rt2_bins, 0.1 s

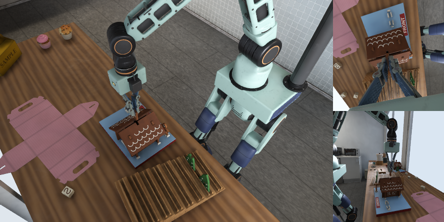R 475 -142 1025, 0 2 -100, -100 1 0, 6. Base. Camera 727 341 1690, -40 -48 -78, -77 63 0

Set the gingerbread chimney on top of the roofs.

0 128 128 128 128 128 128 248 128 128 128
